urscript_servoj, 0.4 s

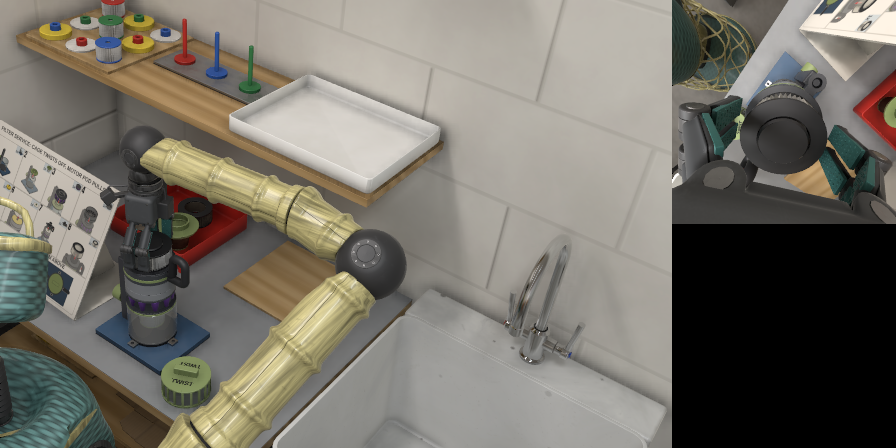R joints 127 27 86 111 -54 -92 -15, 539 41 232, 0 -1 -100, 99 14 -1, 104. Torso joints 399. Base. Camera -576 -673 1261, 78 23 -58, 35 -93 10
servoj([2.2209, 0.4800, 1.5069, 1.9436, -0.9454, -1.5972, -0.2662])
rq_move(18)
set_torso([0.399])
set_base([0.000, 0.000, 0.0000])

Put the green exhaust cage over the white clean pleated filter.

servoj([2.2469, 0.5222, 1.5290, 1.9281, -0.9154, -1.6514, -0.2986])
